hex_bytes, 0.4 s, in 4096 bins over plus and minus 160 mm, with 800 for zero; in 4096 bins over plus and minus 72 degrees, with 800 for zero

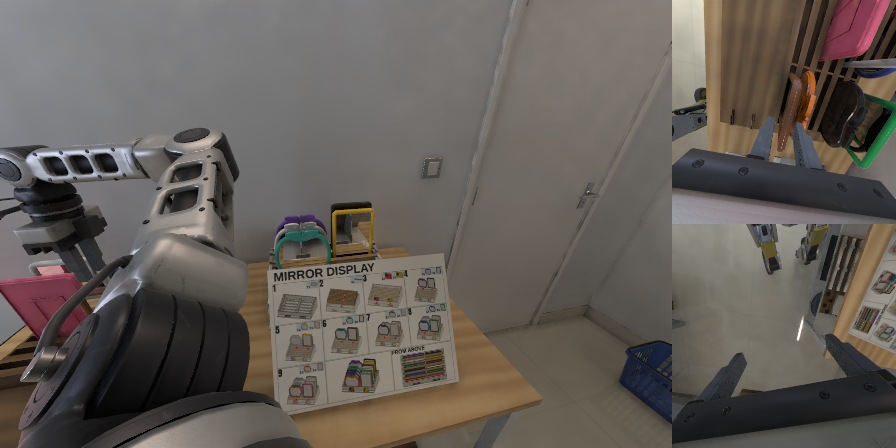R 295 159 -20, 0 100 0, -57 0 82, 110. L -496 277 372, 0 100 0, -20 0 98, 26. Base. Head 55 25. Camera 563, 0 42 91, 100 0 0

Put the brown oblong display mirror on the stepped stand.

80080080080080080000075D8909E6800800800C37800800800800800
